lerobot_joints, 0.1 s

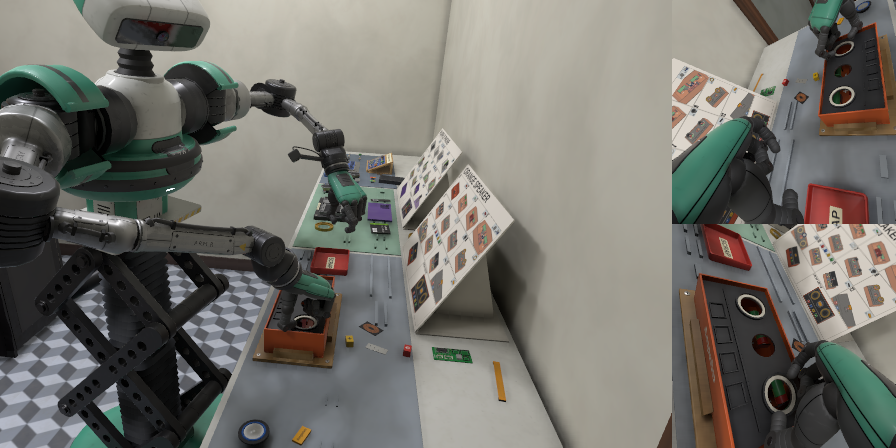R joints 89 54 -107 113 74 -34 5, 440 -83 855, 0 1 -100, 51 86 1, 27, tips 16 18 107, 16 75 107, 6 45 65, -10 41 58, -22 41 52. L joints 91 84 -99 130 75 -44 10, 406 214 930, 0 0 -100, -76 64 0, 30, tips 16 -16 107, 16 -78 108, 7 -43 74, -10 -40 66, -22 -39 60. Torso joints 275. Base. Camera 704 -752 1347, -28 88 -37, 94 33 5
{"right_j1.pos": 88.6, "right_j2.pos": 53.7, "right_j3.pos": -107.5, "right_j4.pos": 113.1, "right_j5.pos": 73.7, "right_j6.pos": -33.5, "right_j7.pos": 5.1, "right_grip.pos": 28, "right_thumb_x.pos": 15.8, "right_thumb_y.pos": 18.0, "right_thumb_z.pos": 106.6, "right_index_x.pos": 16.5, "right_index_y.pos": 75.4, "right_index_z.pos": 107.4, "right_middle_x.pos": 6.1, "right_middle_y.pos": 44.7, "right_middle_z.pos": 64.7, "right_ring_x.pos": -10.1, "right_ring_y.pos": 41.0, "right_ring_z.pos": 57.8, "right_little_x.pos": -21.5, "right_little_y.pos": 41.3, "right_little_z.pos": 52.2, "left_j1.pos": 90.8, "left_j2.pos": 84.1, "left_j3.pos": -99.0, "left_j4.pos": 130.4, "left_j5.pos": 74.6, "left_j6.pos": -43.5, "left_j7.pos": 10.1, "left_grip.pos": 31, "left_thumb_x.pos": 16.0, "left_thumb_y.pos": -15.8, "left_thumb_z.pos": 106.9, "left_index_x.pos": 16.3, "left_index_y.pos": -78.0, "left_index_z.pos": 107.8, "left_middle_x.pos": 6.5, "left_middle_y.pos": -43.5, "left_middle_z.pos": 74.1, "left_ring_x.pos": -10.1, "left_ring_y.pos": -39.9, "left_ring_z.pos": 65.9, "left_little_x.pos": -21.6, "left_little_y.pos": -38.7, "left_little_z.pos": 59.9, "t1.pos": 275.3, "forward.pos": 0.0, "left.pos": 0.0, "turn_left.pos": 0.0}

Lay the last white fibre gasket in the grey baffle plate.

{"right_j1.pos": 88.7, "right_j2.pos": 53.7, "right_j3.pos": -107.4, "right_j4.pos": 113.1, "right_j5.pos": 73.8, "right_j6.pos": -33.6, "right_j7.pos": 5.0, "right_grip.pos": 31, "right_thumb_x.pos": 15.7, "right_thumb_y.pos": 17.0, "right_thumb_z.pos": 106.7, "right_index_x.pos": 15.9, "right_index_y.pos": 77.9, "right_index_z.pos": 107.4, "right_middle_x.pos": 6.1, "right_middle_y.pos": 44.7, "right_middle_z.pos": 64.8, "right_ring_x.pos": -10.5, "right_ring_y.pos": 41.6, "right_ring_z.pos": 57.6, "right_little_x.pos": -20.7, "right_little_y.pos": 40.6, "right_little_z.pos": 52.8, "left_j1.pos": 90.8, "left_j2.pos": 84.1, "left_j3.pos": -99.0, "left_j4.pos": 130.5, "left_j5.pos": 74.6, "left_j6.pos": -43.5, "left_j7.pos": 10.1, "left_grip.pos": 32, "left_thumb_x.pos": 15.9, "left_thumb_y.pos": -15.7, "left_thumb_z.pos": 106.9, "left_index_x.pos": 15.7, "left_index_y.pos": -77.5, "left_index_z.pos": 107.5, "left_middle_x.pos": 6.5, "left_middle_y.pos": -43.8, "left_middle_z.pos": 73.5, "left_ring_x.pos": -10.1, "left_ring_y.pos": -39.7, "left_ring_z.pos": 65.9, "left_little_x.pos": -21.2, "left_little_y.pos": -38.6, "left_little_z.pos": 59.4, "t1.pos": 275.3, "forward.pos": 0.0, "left.pos": 0.1, "turn_left.pos": 0.0}
